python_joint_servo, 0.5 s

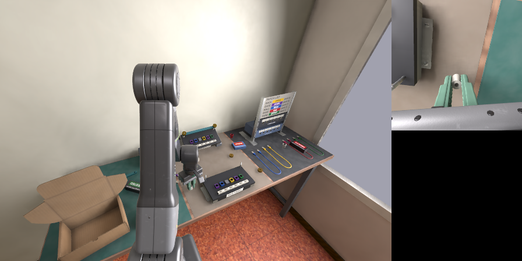R joints 24 43 110 0 28 -37, 377 -213 36, -1 1 -100, -22 97 1, 14. Torso joints 524. Base. Camera -87 -37 731, 75 -33 -57, -40 -92 0
arm.servo_j([0.420, 0.744, 1.916, 0.005, 0.488, -0.650])
arm.gripper.move(0.014)
torso.move(0.524)
base.move(0.000, 0.000, 0.000)

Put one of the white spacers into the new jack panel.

arm.servo_j([0.507, 0.574, 1.817, 0.003, 0.756, -0.734])
arm.gripper.move(0.000)
